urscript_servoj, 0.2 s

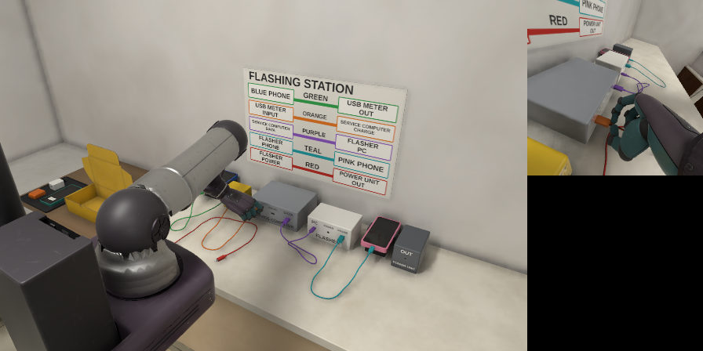R joints -12 89 43 59 81 -85 -9, 641 185 968, 40 -9 -91, 3 -99 11, 0, tips 18 39 107, 24 55 109, 6 45 63, -10 43 56, -22 42 50. Torso joints 936. Base. Camera -259 -480 1723, 73 50 -47, 56 -83 -2
servoj([-0.2173, 1.5547, 0.7430, 1.0252, 1.4178, -1.4780, -0.1595])
rq_move(255)
set_thumb([0.018, 0.039, 0.107])
set_index([0.024, 0.055, 0.109])
set_middle([0.006, 0.045, 0.063])
set_ring([-0.010, 0.043, 0.056])
set_little([-0.022, 0.042, 0.050])
set_torso([0.936])
set_base([0.000, 0.000, 0.0000])

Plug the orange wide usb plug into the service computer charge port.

servoj([-0.2152, 1.5508, 0.7422, 1.0364, 1.4150, -1.4766, -0.1590])
rq_move(254)
set_thumb([0.018, 0.042, 0.103])
set_index([0.020, 0.051, 0.105])
set_middle([0.006, 0.044, 0.067])
set_ring([-0.010, 0.042, 0.059])
set_little([-0.021, 0.041, 0.052])
set_base([0.000, 0.000, -0.0001])
